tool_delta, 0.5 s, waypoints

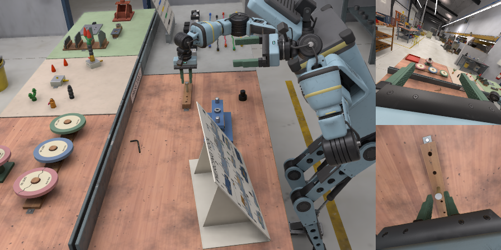R -67 924 1846, 0 100 0, -100 0 5, 28. L 119 501 1173, -99 7 16, 14 -16 98, 110. Base. Camera 1013, -4 54 84, 100 7 0

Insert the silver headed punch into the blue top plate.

R500500507500500500480 L500500500 B500500500
